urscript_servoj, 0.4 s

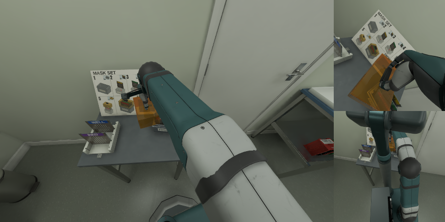R joints -95 22 75 46 7, -13 631 245, -7 -1 -100, 1 100 -1, 28, tips 15 16 124, 16 75 125, 6 45 63. Torso joints 529. Base. Head 71 50. Camera -35 246 626, 21 61 -77, 95 -33 0
servoj([-1.6562, 0.3903, 1.3117, 0.7983, 0.1158])
rq_move(179)
set_thumb([0.015, 0.016, 0.124])
set_index([0.016, 0.075, 0.125])
set_middle([0.006, 0.045, 0.063])
set_torso([0.529])
set_base([0.000, 0.000, 0.0000])
set_head([1.2377, 0.8724])

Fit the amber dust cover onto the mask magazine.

servoj([-1.6590, 0.3903, 1.3101, 0.7999, 0.1177])
rq_move(220)
set_thumb([0.017, 0.043, 0.118])
set_index([0.018, 0.050, 0.119])
set_base([0.092, 0.004, 0.0946])
set_head([1.2366, 0.8722])
